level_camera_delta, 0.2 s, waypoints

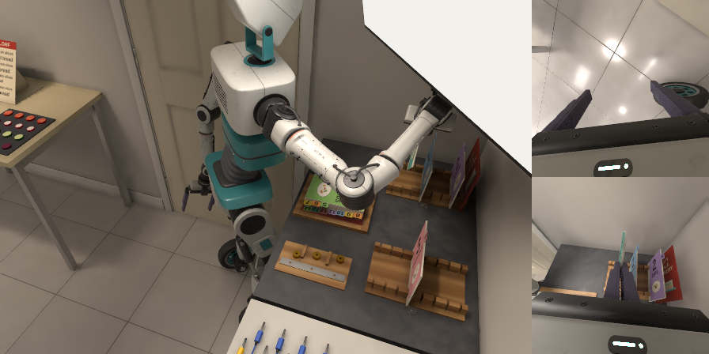R 486 732 1048, 23 68 69, 94 4 -35, 4. L -375 1467 1410, -32 94 -11, 88 34 34, 128. Base. Camera 1860, -1 67 75, 100 2 0

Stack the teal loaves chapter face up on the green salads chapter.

R485489483514504503496 L500500500 B500500500
